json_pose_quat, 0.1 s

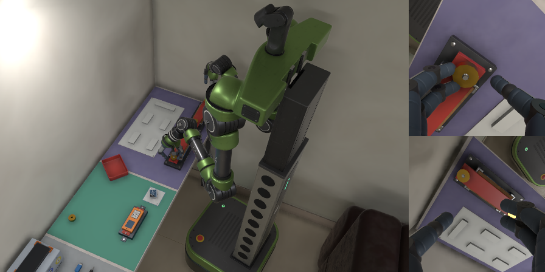R 425 -280 1016, 12 1 -99, -79 60 -9, 58, tips 0 -39 145, 12 37 146, -12 37 146. L 379 120 873, 1 -1 -100, 75 67 0, 40, tips 0 26 145, 12 -34 148, -12 -28 147. Base. Camera -319 1097 2445, 31 -57 -76, -84 -54 7
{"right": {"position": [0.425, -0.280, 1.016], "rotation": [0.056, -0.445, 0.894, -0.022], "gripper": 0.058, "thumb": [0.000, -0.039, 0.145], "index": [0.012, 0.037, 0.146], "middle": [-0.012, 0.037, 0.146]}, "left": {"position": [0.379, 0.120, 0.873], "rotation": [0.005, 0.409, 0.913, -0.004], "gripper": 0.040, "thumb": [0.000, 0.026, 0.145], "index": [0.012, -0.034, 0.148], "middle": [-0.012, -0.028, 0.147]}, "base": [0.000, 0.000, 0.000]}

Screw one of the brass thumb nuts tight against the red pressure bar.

{"right": {"position": [0.424, -0.279, 1.017], "rotation": [0.055, -0.445, 0.894, -0.023], "thumb": [0.000, -0.038, 0.145]}, "left": {"position": [0.363, 0.124, 0.871], "rotation": [0.000, 0.412, 0.911, 0.000], "gripper": 0.035, "index": [0.012, -0.023, 0.146], "middle": [-0.012, -0.025, 0.147]}, "base": [0.000, 0.000, 0.001]}
